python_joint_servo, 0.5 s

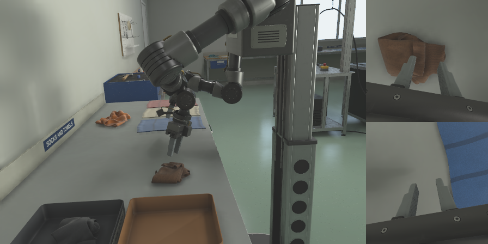R joints 0 -7 11 115 68 -88 -83, 418 -346 925, 42 1 -91, 3 -100 1, 32. L joints 64 17 -112 111 -72 -50 156, 384 131 902, 28 0 -96, -45 -88 -13, 40. Torso joints 939. Base. Camera 338 1214 1321, 0 -96 -27, -100 1 -5
right.servo_j([0.001, -0.128, 0.200, 2.005, 1.188, -1.544, -1.448])
right.gripper.move(0.032)
left.servo_j([1.111, 0.297, -1.960, 1.929, -1.250, -0.876, 2.714])
left.gripper.move(0.040)
torso.move(0.939)
base.move(0.000, 0.000, 0.000)

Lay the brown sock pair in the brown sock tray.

right.servo_j([-0.001, -0.125, 0.196, 2.007, 1.189, -1.545, -1.444])
left.servo_j([1.156, 0.351, -1.963, 1.955, -1.157, -0.773, 2.288])
left.gripper.move(0.043)
